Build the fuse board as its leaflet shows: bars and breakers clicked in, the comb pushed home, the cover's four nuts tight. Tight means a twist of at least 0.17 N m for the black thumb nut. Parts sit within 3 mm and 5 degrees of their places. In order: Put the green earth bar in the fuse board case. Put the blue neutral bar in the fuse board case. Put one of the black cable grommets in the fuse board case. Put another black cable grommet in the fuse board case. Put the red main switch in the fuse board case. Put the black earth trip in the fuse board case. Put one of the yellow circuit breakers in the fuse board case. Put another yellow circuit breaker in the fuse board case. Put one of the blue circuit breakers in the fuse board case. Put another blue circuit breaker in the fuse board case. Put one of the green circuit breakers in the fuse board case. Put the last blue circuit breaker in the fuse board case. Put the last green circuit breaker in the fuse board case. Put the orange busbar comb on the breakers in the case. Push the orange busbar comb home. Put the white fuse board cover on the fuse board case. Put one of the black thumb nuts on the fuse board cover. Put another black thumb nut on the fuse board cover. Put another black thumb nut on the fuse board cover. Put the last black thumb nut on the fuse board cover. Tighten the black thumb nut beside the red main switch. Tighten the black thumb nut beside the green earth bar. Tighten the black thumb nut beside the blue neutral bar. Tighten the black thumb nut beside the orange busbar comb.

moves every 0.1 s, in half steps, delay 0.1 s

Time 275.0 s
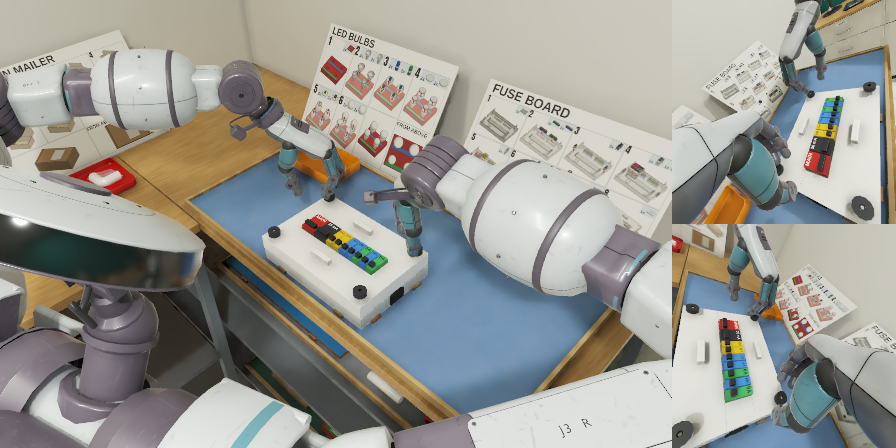C541 R530672440501600501485500599038t521529654i534587654m509587654e599616318 L485674483498600500401498486037t522471653i534413654m509413654e350605460

R477502481499426503500 L527514527504446498500e530486505
R477502481499424503500 L519516519504462498500e520506508
R477500481499422503500 L511518512502478499500e513510507
R476502479499420503500t501500500 L505512504502490499500
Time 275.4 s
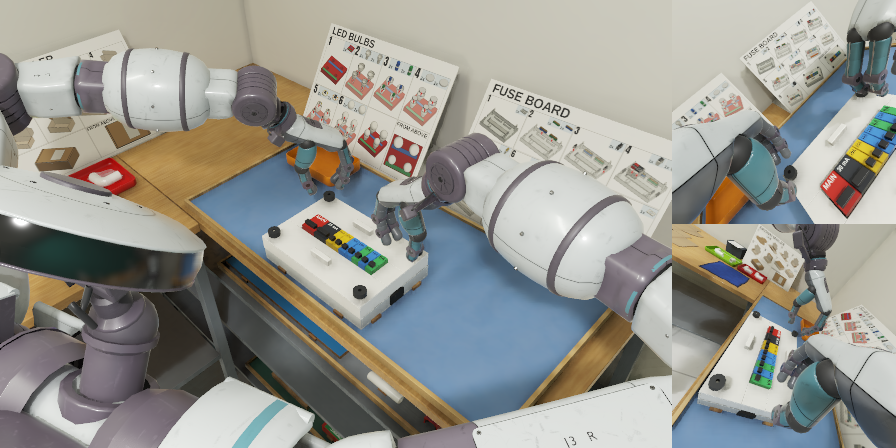C541 R525672436501600501435500576038t521529654i534587654m509587654e599620320 L490677488499600500411499454037t522471653i534413654m509413654e355604461

R476500479498420501500
R475502477496420502500 L500502500
R476500479496418502500e487518567
R476502479498418501500e483510572
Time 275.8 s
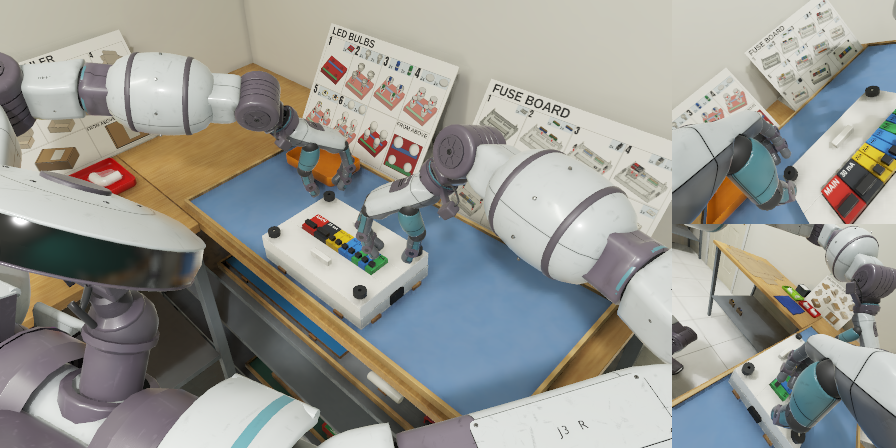C541 R520672431501600502404500528038t522529654i534587654m509587654e598625330 L490678488499600501413499452037t522471653i534413654m509413654e355604462

R474500480498420501500e481510573
R476500479497420499500e477506577
R476502479497420499500e474502576
R474500480497420499500e471500575
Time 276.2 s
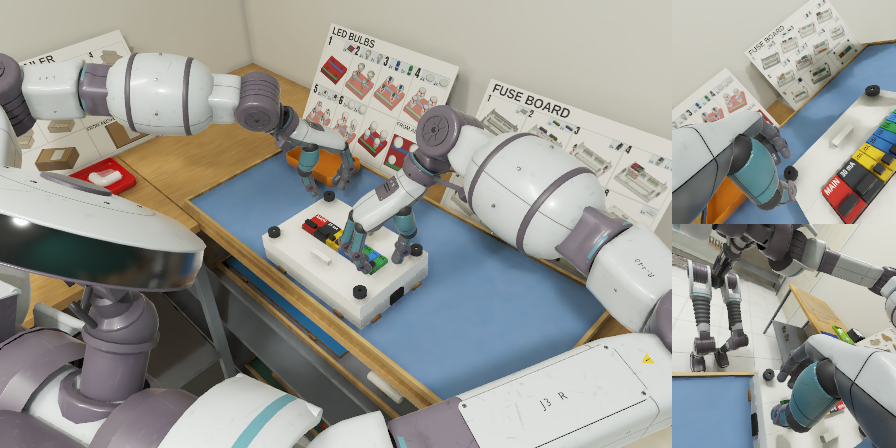C541 R515672426500600502405501469038t522529654i534587654m509587654e594627344 L490678488499600501412499452037t522471653i534413654m509413654e355604462

R475502477497420499500e471502571
R476502479499420498500e469502570
R476502479499420498500e466502569
R477506481499428498500e469500558
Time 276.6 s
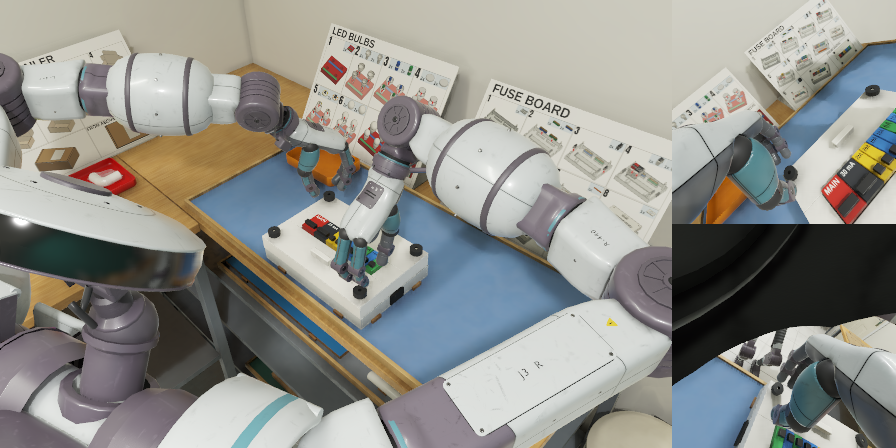C541 R510672422499600503438501422038t522529654i534587654m509587654e588627358 L490678488499600501412499452037t522471653i534413654m509413654e355604462

R480514483497440499500e475492544
R487518489496460497500e482482530
R495518494499480498500e489482514
R498512496499492498500e497490504
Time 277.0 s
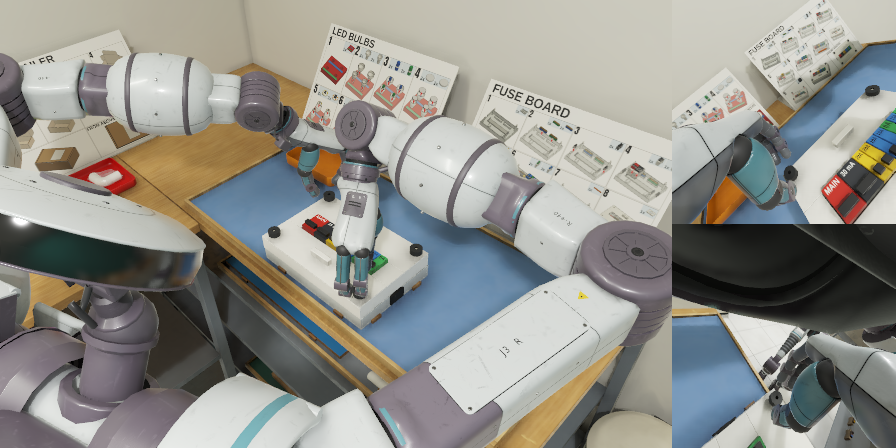C541 R507675419499600501470501405038t522529654i534587654m509587654e584626364 L490678488499600501412499452037t522471653i534413654m509413654e355604462

Re497494504
hold
hold
R500506500 L500506500
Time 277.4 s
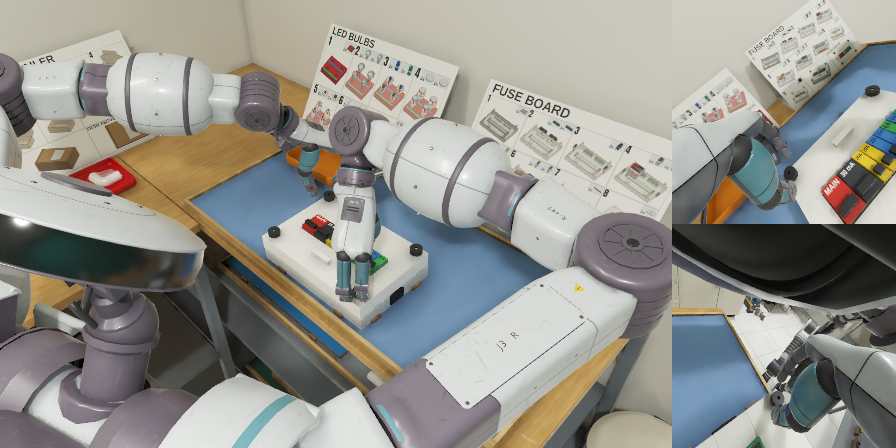C541 R507676418499600501473501404038t522529654i534587654m509587654e584624365 L490678488499600501412499452037t522471653i534413654m509413654e355604462

R500512500 L500512500
R501520502 L501520502
R499524503 L501522502
R498520501 L501520502
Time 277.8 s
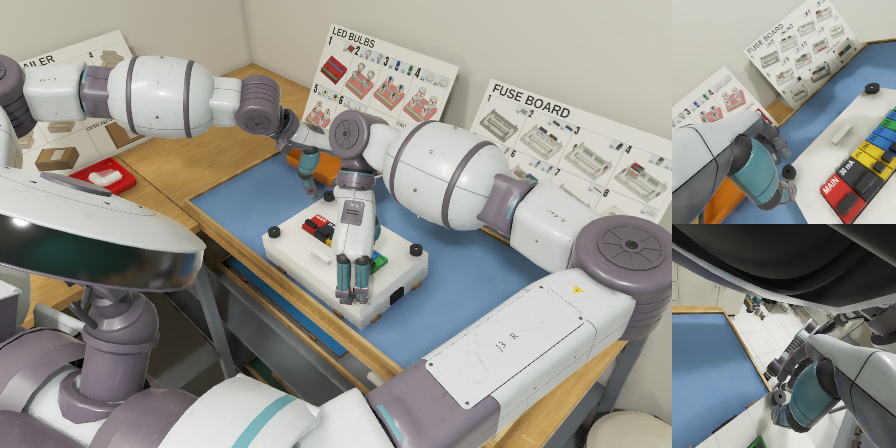C541 R507679418499600501473501404038t522529654i534587654m509587654e584626365 L490681488499600501412499452037t522471653i534413654m509413654e356606462

R500514500t500503500m500499501 L501514502m500501500
Rt500507500i500496501m500496501 L502508499501500502500t499497500i500504500m500505500
Rt500509499i500493500m500492500 Lt499493500i500507500m500508500
Rt500505499i500490500m500490499 Lt500490500i500510500m500510500
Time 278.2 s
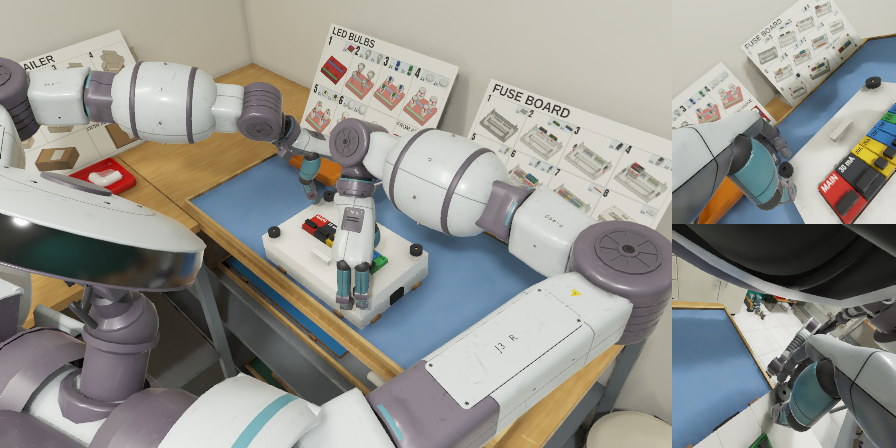C541 R507682419499600501473501404033t522532654i534586654m509586655e584628365 L490684489498600501412499452035t522470653i534414654m509415654e356607463

Rt500504500i500495500m500494500 Lt500490500i500510500m500505500
Ri500495500m500495500 Lt500498500i500504500m500505500
R500500500500502500500t499503500i500496500m500501500 Lt500502500i500499500m500501500
Rt500502499i499499499m500498499 Lt501495498i499502499m500504498
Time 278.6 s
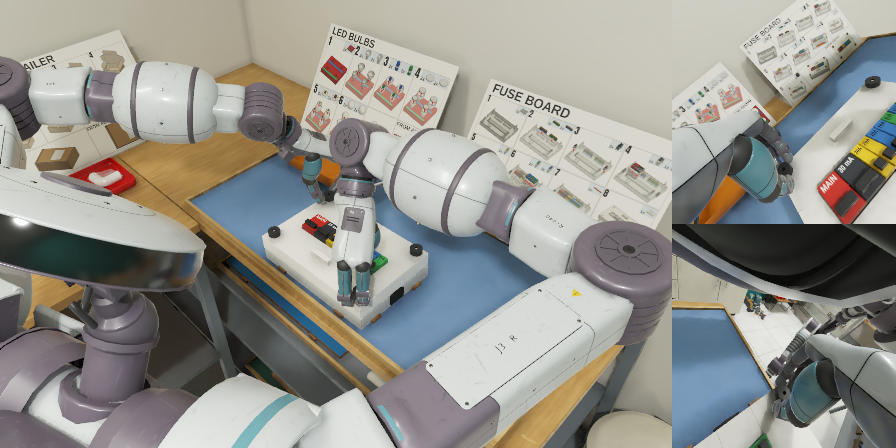C541 R507682419499600501473501404018t522538654i534577655m509577655e584627365 L491684488498600501412499452019t521462653i534423655m509423655e357607463

R500502500t500507498i499497499m500495498 L498500501t501488497i499506498m499506497
Rt501511496i499495498m500493497 Lt501492498i499504499m500504498
Rt501510497 Lt500492498i499504499m500505498
R500500500500520500500t501511497i499495499m499494498e508494485 L501498502500514500500t500490497i499506498m500506498e497500499
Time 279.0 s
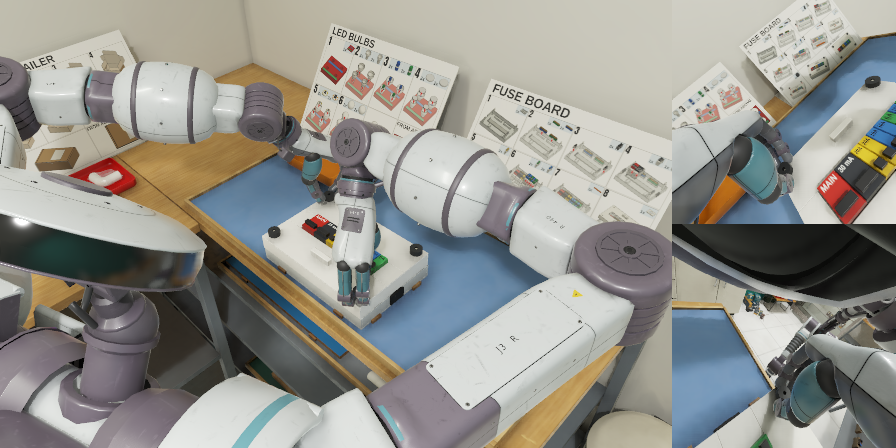C541 R507682419499600501472501404016t522539653i534576654m509576654e584628365 L491684488498600501412499452016t522460652i534423654m509424654e356607463

R500498500500560500500 L501498502500538500500
R501498502500588500500t501512497i499494498m499494498e537498432 L501498502500556500500t500487497i499508498m499507498
R500498500501596502500t501514496i499492497m500493497 L503498501499564498500t500485496m499508497e494574514
R500498500501596502500t501516495 L502498499497566499500e507594519
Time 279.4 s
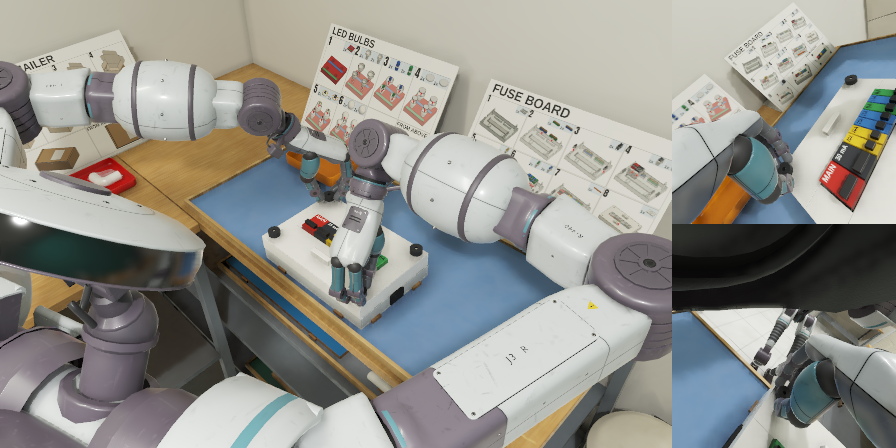C541 R507682419501600501432501426015t522540652i534576654m508575654e590627353 L491684489498600502402498479015t522461653i534425654m509425654e355615464

R500498500502598504500i498492498 L500498500498570501500t501484495
R499496498502598504500e535494397 L502498499498574501500
R499496498502596504500 L502498499498580501500
R497498499503594501500e524486402 L502498499496588502500
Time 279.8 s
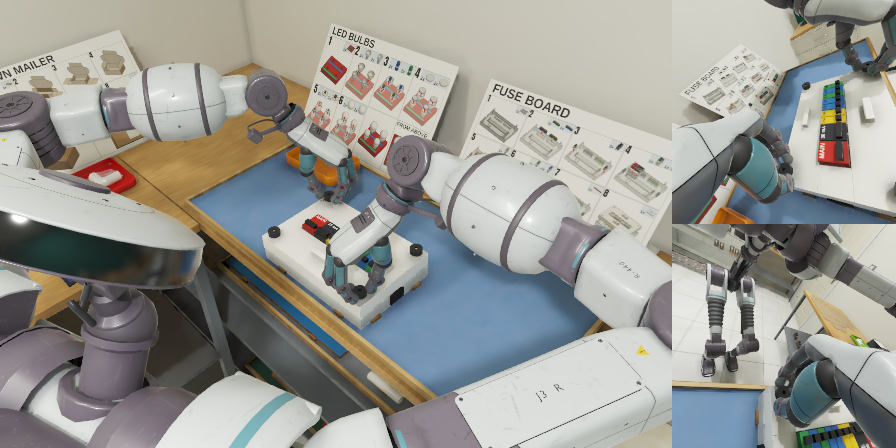C541 R507682419501600500401501489014t522540653i534576654m509574653e597625333 L491684489499600502405498531015t522461653i534426654m508426654e362628468

R497498499503590501500 L503498501496596502500
R500496500504584503500e512476427 L503498501499600503500e611514515
R500498500504576503500 L502498499499604503500e616498508
R500498500504570503500 L502498499497606504500e620486501
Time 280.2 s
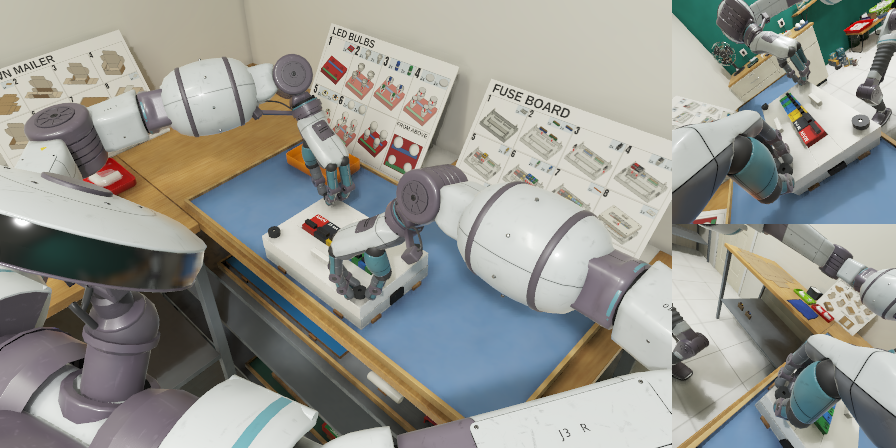C541 R507682418501600500411501546014t522539653i534575654m509573653e599622320 L491684489500600502440499580014t522460653i534425654m508426654e377633470

R499498503503568501500 L502500499498606505500e622480496
R500498500503566501500m500496499 L504500498500604504500e610476491
R500500500502554499500t501509498i499496499m500498500e501504493 L502500499500586504500t500491498i499503499m500503499e583458487
R500500500500530500500t500501500i500499500m500499500 L502500499500546504500t500499500i500501500m500501500
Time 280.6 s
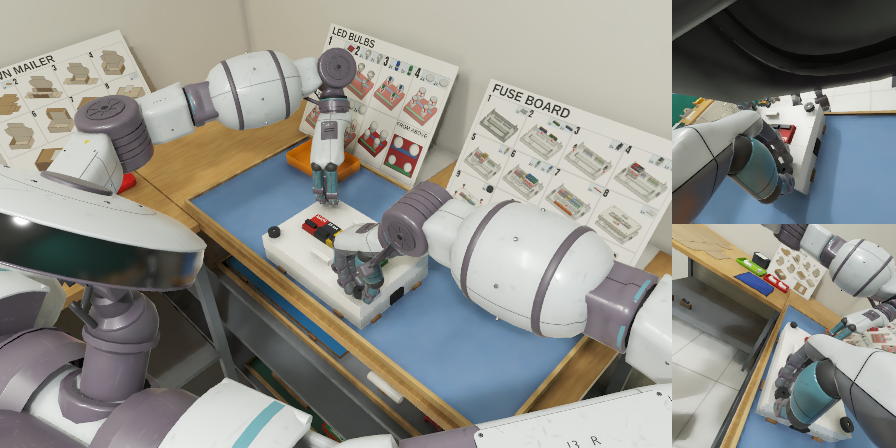C541 R507682418500600501444499583015t522539653i534575654m509573653e600616313 L491684489501600500513500599014t522461653i534426654m508426654e399630470

R500500500500498500500t500499500i500501500m500500499 L502500499502496504500t499500500i500499500m500499500e507466496
R498500501502464499500m500500499 L499500498501444502500t499500500m500499500e456474502
R498498501502444499500t500500499i500501500m500501500 L499496498503410501500t500500499i500499500m500498500
R498498501500436500500t500499500i500501500m500502500e503532523 L497498499502398499500t500501500i500499500
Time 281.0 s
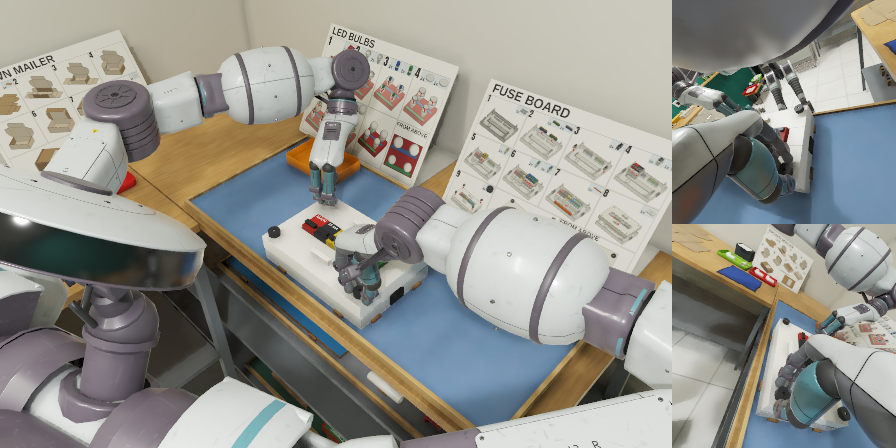C541 R507682418500600502441498581018t521537653i534577655m509574653e600619313 L491684489499600501506499600018t521463653i534424654m508424654e397623469

R498496501497432499500t500496500i500505500m500505500 L498496501501396497500t501504500i500495500m500496500
R498498501498426501500t500492500i500508500m500511500 L497496499500398496500t501508500i500491500m500491500
R499500503500420500500t500493500i500507500m500509501 L497498499499398494500t500506500e385492491
R501502502497416499500t500497500 L497500499499402494500t499502500m501495500
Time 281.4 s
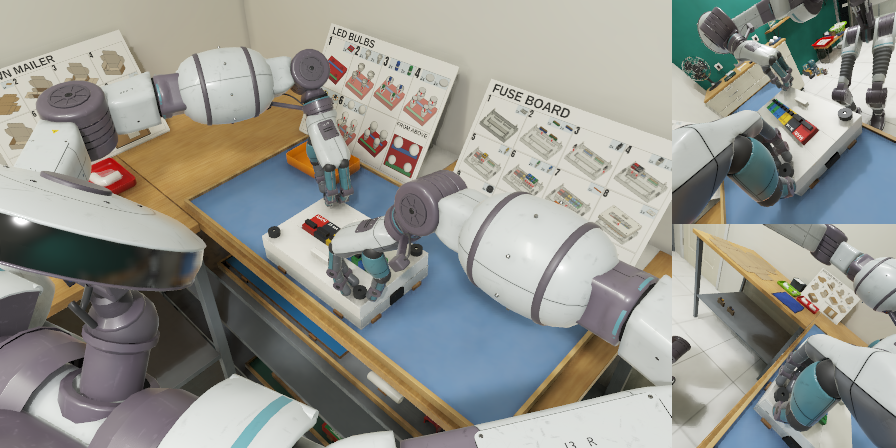C541 R507681418500600502409499540031t521531653i534583655m509583654e600626322 L491683489497600502436497577031t522469653i534417654m508417654e374621469

R501502502497412499500 L497500499500408496500e409464481
R501502502497408499500t500501500 L500498500502414495500
R501502502497406499500e471510600 L500498500502422495500e447440476
R500502500498406496500t500503500i500496500m500497500 L499500498502430495500t500496500i499503500m500503500
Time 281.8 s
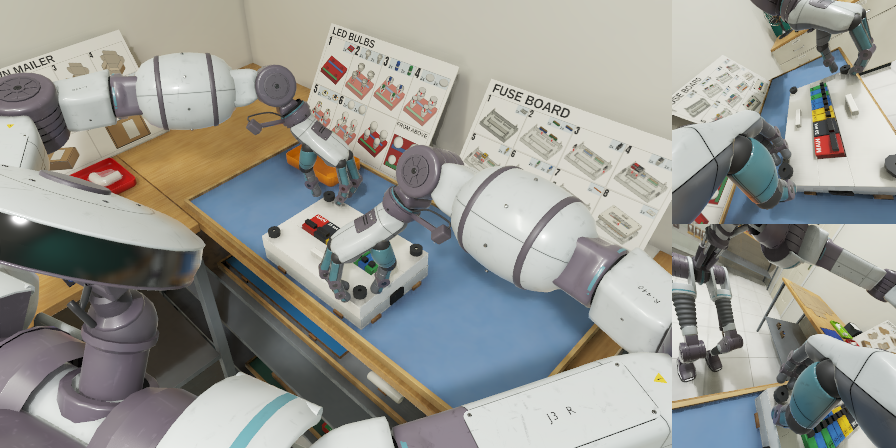C541 R507681419499600503403499476035t521530653i534585655m509585654e596630340 L491683489497600501402497521034t521469653i534414654m509415654e360612465

R500502500498406496500t500506500i500493500m500494500e460500602 L498498501503436496500t500493500i499506500m500506500
R500502500498408496500t500509500m500491500 L498498501501440497500t500490500i500509500m500509500
R500502500498412496500t500509501i500494500m500495500e458496585 L499500498502442499500t500496500i500504500m500505500e501448484
R500502500499414494500t500502501i500495500m500495500 L501502497502444499500t500501500i500505500m500505500e502482495
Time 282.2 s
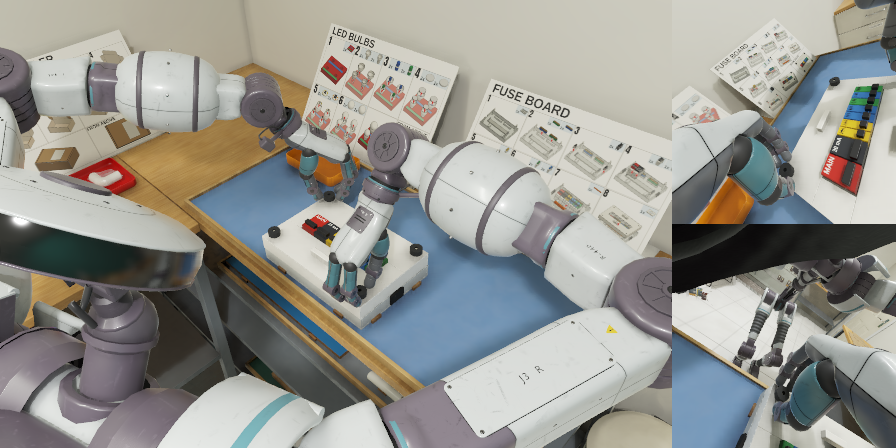C541 R507682419497600503434500425023t521536653i534579655m509579655e590631354 L491683489498600500402498479022t521463653i534420655m509421654e358601461

R498502501499436494500t500499500i499499500m500499500 L501502497504458498500t501497499i500501500m500501500
R498502501497470495500t500506497i499497498m500497498 L498502501t501490497i499504498m499503498e498506501
Rt501513495i499494497m500495497 L500500500502496499500t502484496i499506498m499506497
Rt501515495i499492497m500494497 Lt501487496
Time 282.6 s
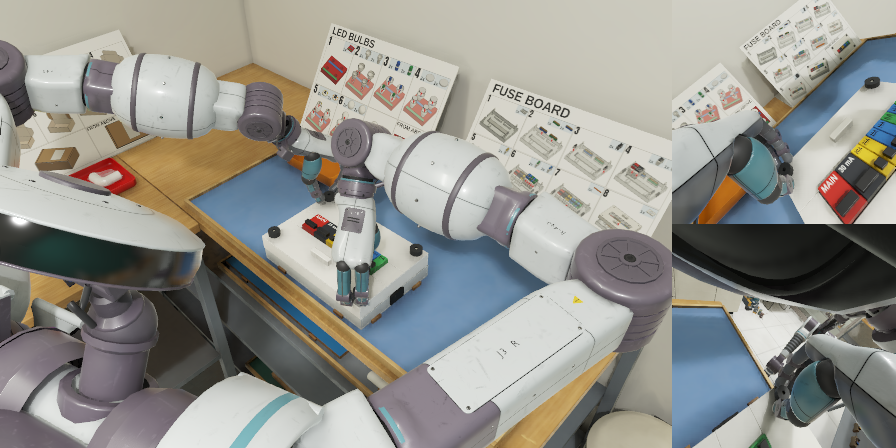C541 R506682418498600501473501404017t521539653i534577654m509575654e584631365 L491684489499600501412499452016t522461653i533423654m509424654e358599461

Rt501509498i499495499m500497499 Lt501486496i499507498
Ri499494499m500496499 Lt501485496m500506498
Li499508498
R503498501
hold
Rt501510497 Lt501490497i499505498m500504498
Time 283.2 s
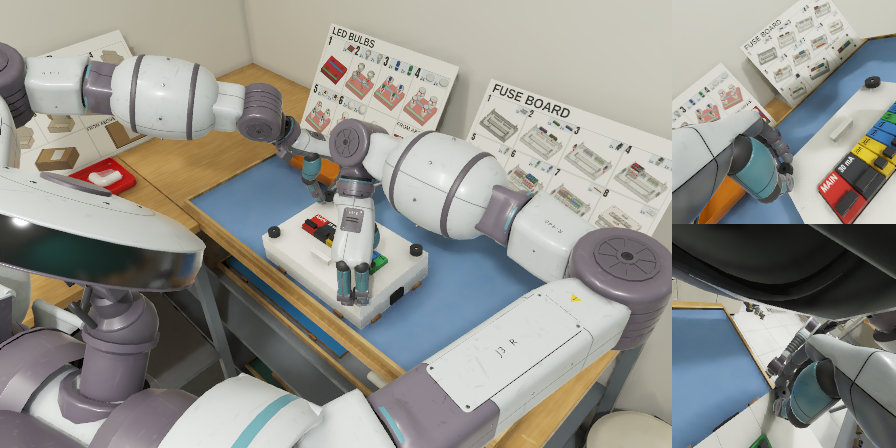C541 R506682419499600501473500404015t521540653i534576655m509575654e584630365 L491684489499600501412500452015t521460653i534424654m509425654e358599461

Rt502512497i499493498m500495498
Rt502513496i498492497m500494497
R504498498500510500500t502514496 L501500502500506500500m500504499
R504498500500544500500e520496465 L500500500501526502500
R503496501501578502500 L500500500499548503500t501488497e485544510
R504496500501592502500 L500500500498560501500t501486496i498507498m500506498
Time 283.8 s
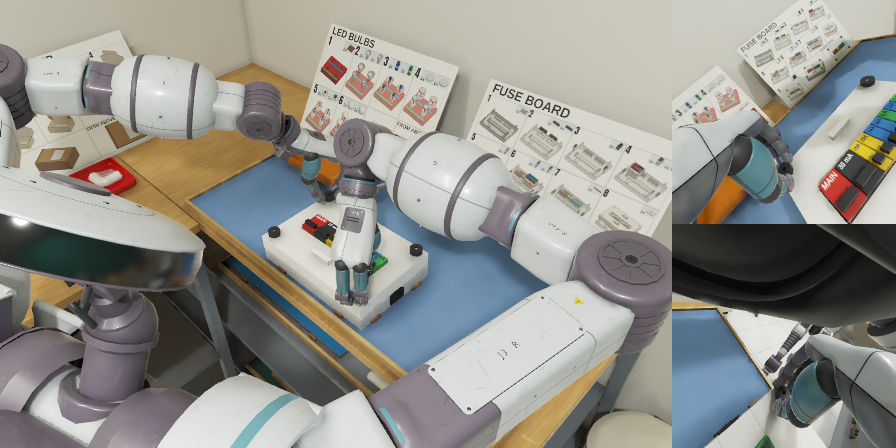C541 R507682419500600501453501412015t521540652i533576654m509575653e587630359 L491684489498600502407499464015t522460653i534424654m509424654e357603462

R504496498501594502500e543500408 L500500500497562499500t501484495i498508498m500506497
R502496499501594502500 L502500499498564501500
R502496499501594502500e536494403 L504500498498568501500
R502496499501594502500 L504500498498574501500e541552519
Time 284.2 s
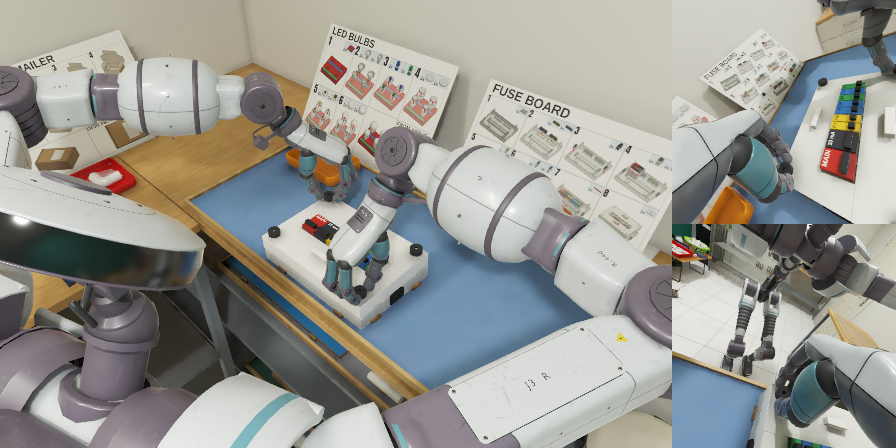C541 R507682419501600501408501462015t521540653i533576654m509575653e595630341 L491684489498600502400498510015t522460653i533424654m509425654e359616465

R501496497501594502500e528488398 L502498499498582501500
R501496497502594504500 L502498499497590504500
R499496498504590503500e513476415 L502498499497596504500e599534519
R499496498504584503500 L502500499497602504500e612520512
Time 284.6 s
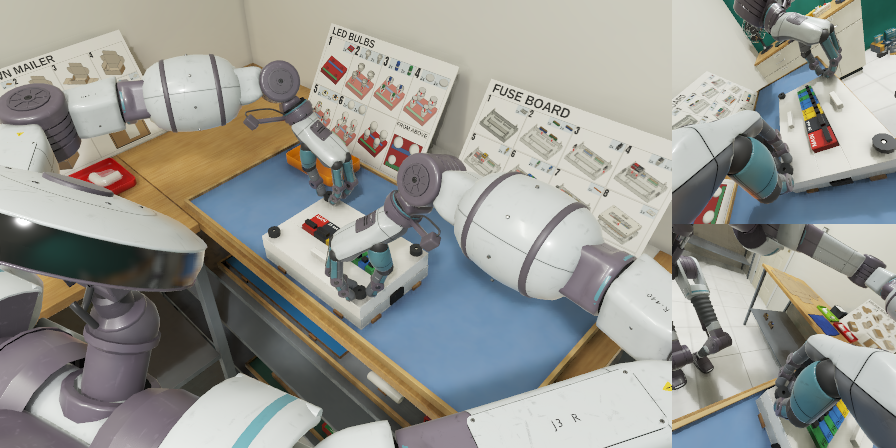C541 R507682419501600500402501521015t521540653i533576654m509574653e599627327 L491684489499600502419498559015t521460653i533424654m509425654e368623468

R500496500504578503500 L502500499499606503500
R500496500504572503500 L502500499500608504500e624504501
R500498500503570501500 L502500499501608506500
R501498497503564501500t502512497i499494498m499496499 L502502499501602506500t501487496i499506498m499505498e607488490
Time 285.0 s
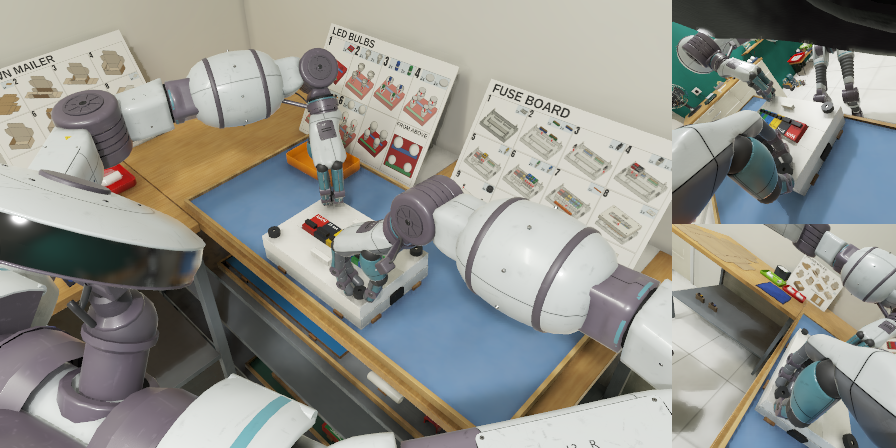C541 R507682418500600500435500576015t521540653i533576654m509574653e600622314 L491684489502600501493500600015t521460653i533424654m509425653e397627470

R499498498502542499500t501504499i500498500m500499500 L502502499501568506500t500495499i500502500m500502500
Rt500499500i500501500m500501500 L501500497503524505500t500501500i500499500m500499500e529478494
R498498501502480499500e501500497 L499502498502466504500e480476501
R500498500502448499500m500501500 L498498501502416504500t499500500i500499500m500498500
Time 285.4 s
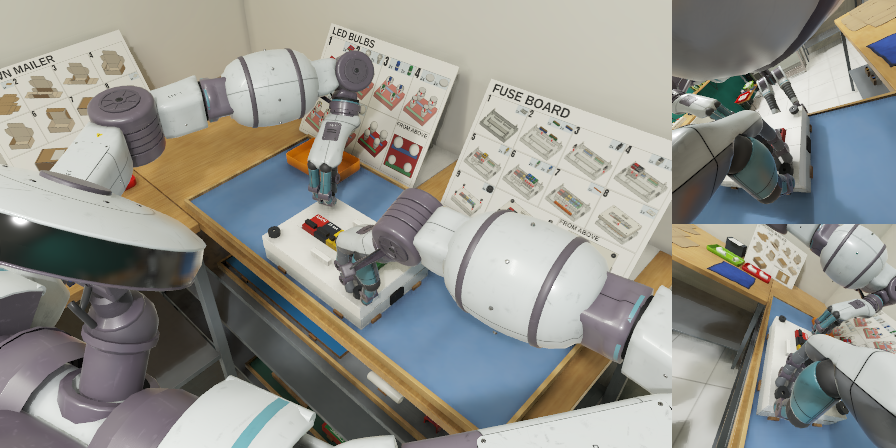C541 R507682418500600501456499590017t521538653i534577655m509575653e600621313 L491684489501600500532500595017t522462653i533424655m509425654e405625469

R498496501500432500500t500499500i500501500m500501500 L496496502503394501500i500499500
R496496502500430500500t500497500i500502500m500503500e501536529 L496498500501392497500t501502500i500497500m500497500e384506506
R498498501498426501500t500493500i500506500m500508500 L497498499500394496500t501506499i500493499m500493500e380494499
R500500500498420501500t500493500m500509501 L497498499501396497500t501508500i500493500m500493501
